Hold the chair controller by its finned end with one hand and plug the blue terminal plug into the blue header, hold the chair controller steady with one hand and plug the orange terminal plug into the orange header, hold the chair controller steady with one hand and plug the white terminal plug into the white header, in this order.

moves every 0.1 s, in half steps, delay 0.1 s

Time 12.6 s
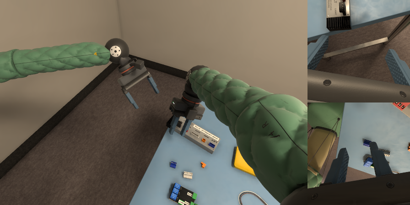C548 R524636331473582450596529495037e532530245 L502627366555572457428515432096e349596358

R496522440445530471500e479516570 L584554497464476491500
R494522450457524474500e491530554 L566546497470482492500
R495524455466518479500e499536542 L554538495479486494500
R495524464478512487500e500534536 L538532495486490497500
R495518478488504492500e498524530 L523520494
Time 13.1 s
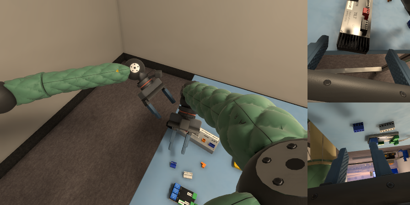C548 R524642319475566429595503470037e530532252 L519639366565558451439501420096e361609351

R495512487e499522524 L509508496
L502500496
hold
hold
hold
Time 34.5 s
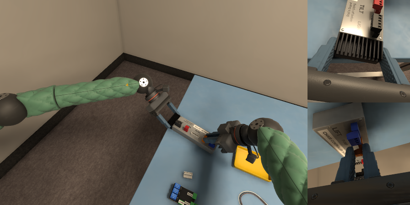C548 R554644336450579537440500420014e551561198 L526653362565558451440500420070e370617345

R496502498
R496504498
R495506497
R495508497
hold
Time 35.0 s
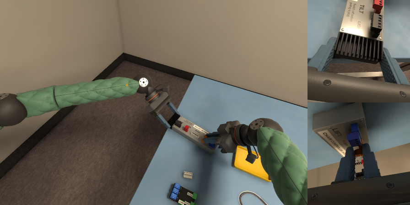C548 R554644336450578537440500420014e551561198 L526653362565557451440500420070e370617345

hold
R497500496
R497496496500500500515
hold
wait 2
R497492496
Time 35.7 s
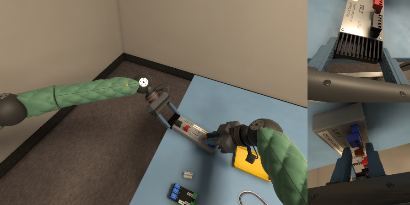C548 R554645336450578537440500420029e551561198 L526653362565557451440500420070e370617345

R491482500 L496494498
R487474505
R487472505
R489478504
R493486501
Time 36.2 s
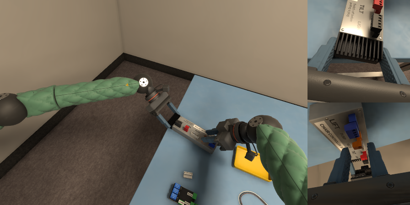C548 R553641337450578537440500420029e551559198 L526653362565557451440500420070e370617345

hold
hold
R497496496500500500471
hold
hold
R497494496
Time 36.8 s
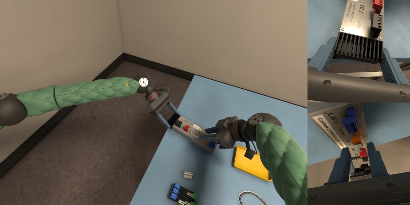C548 R552640338450578537440500420019e551559198 L526653362565557451440500420070e370617345

hold
hold
R497498496
R496502494
R495504493
R496504496
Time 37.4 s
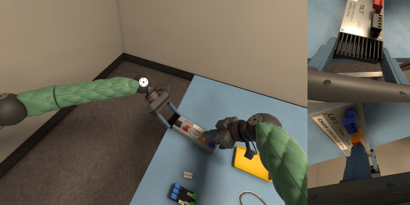C548 R552641337450578537440500420000e551559198 L526653362565557451440500420070e370617345

R495504497
R495508497
R495512497
R496518498498500499500
R497522496
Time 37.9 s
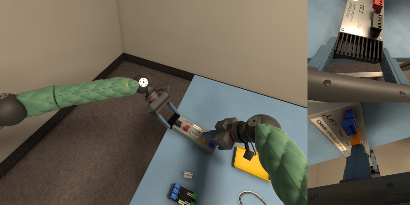C548 R552641337450578538440500420000e551560198 L526653362566557451440500420070e370617345

R495526497
R495522497
R494522499
R495518497
R496508496 L499494497
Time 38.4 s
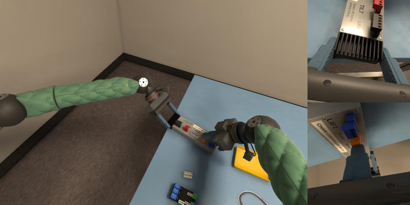C548 R552642337450578537440500420000e551560199 L526653362566557451440500420070e371617345

R497500496
R497492496
R497490496 L496494498
hold
R496490496
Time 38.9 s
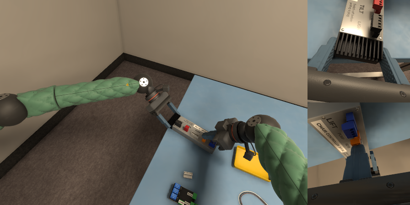C548 R552642337450578537440499420000e551560198 L526653362566557451440500420070e370617345

hold
hold
L496496498
R497492496
R495476493499496497500
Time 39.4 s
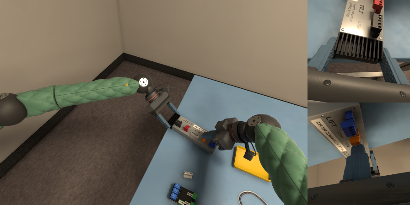C548 R552641337450579537440500420000e551559198 L526653362566557451440500420070e370617345

R491460487500490496500
R486460479497474487500
R481474471494456481540
R478486469492440480540
R478496469491434482540
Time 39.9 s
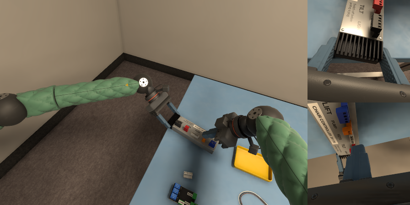C548 R550635334451583526456502410000e550555198 L526653362566557451440500420070e370617345

R478500467490430484528
R478500467488428488500
R479502465487426491500
R478504467486428497500
R478506467486430502500
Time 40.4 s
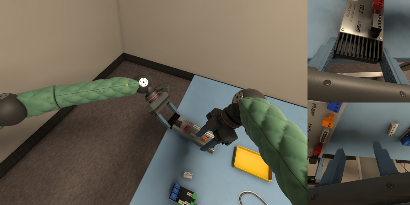C548 R545636326457590489517496402047e547547211 L526653362566557451440500420070e370617345

R480506468486430506500
R480506468483430512500
R480506468481430515500
R480508468479432519500
R480508468479436521500e475488586
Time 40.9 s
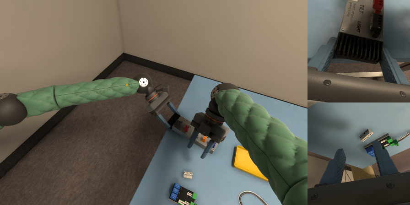C548 R540638318470583453573488433047e544543225 L526653362565557451440500420070e370617345

R481508471479442521500e467476589
R482508473479450521500e464474587
R486510475481462520500e468484578
R489510477486472515500e479496556
R492510480491484509500
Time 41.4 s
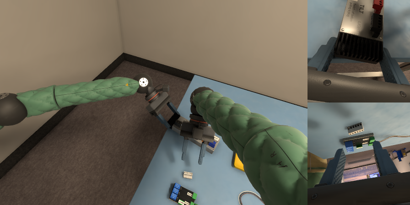C548 R536642311485567428597497476047e537537241 L526653362565558451440500420070e370617345

R494510486496492503500
R496506491
hold
hold
hold
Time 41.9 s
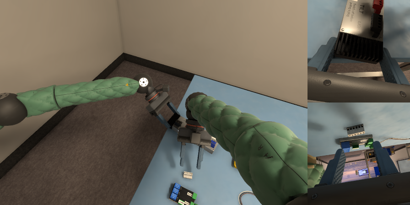C548 R535645308488564424599500484047e536537243 L526653362565557451440500420070e370617345

R496510494
R495524487
R495532482500502500500
R496528485
R497520487
R497514492
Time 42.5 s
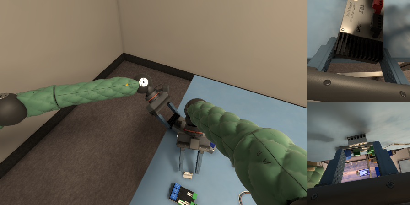C548 R534651305487564424599500484047e537540243 L526653362565558451440500420070e370617345

R496508494
R496504496
hold
hold
R499496497500500500460
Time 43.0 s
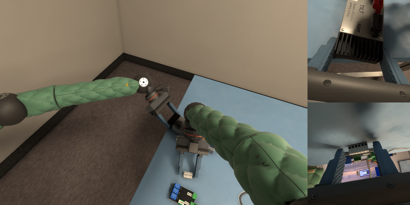C548 R534654304487564424599500484047e538541243 L526653362565558451440500420070e370617345

R499496497500500500460
R498496499500500500460
R496494498500500500470
hold
hold
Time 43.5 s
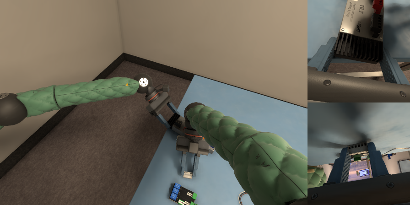C548 R534654304487564424599500484030e538541243 L526653362565558451440500420070e370617345

R498496499
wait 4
R500474504501498503500
R502452510503496508500
R505442521507484521500e488486514
R507448526513472538500e486488524
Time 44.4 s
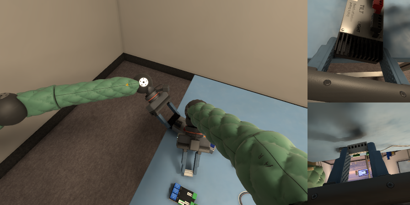C548 R535649305487564425599503485030e538539242 L526653362565558451440500420070e370617345

R508456533515462550500e493504523
R509462536518458558500e493506528
R510470534520456559500e498514526
R509472536523454558500e495512529
R509478531523454556500e497516530
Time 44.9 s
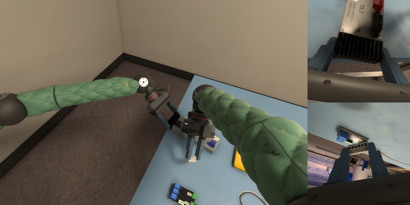C548 R537639314481568429587545520030e536536243 L526653362565558451440500420070e370617345

R508478533523454556500e500526527
R509482531524452554500e497522532
R509486531526452555500e497522534
R509482536529452554500e500528531
R508486533528452552500e496524536
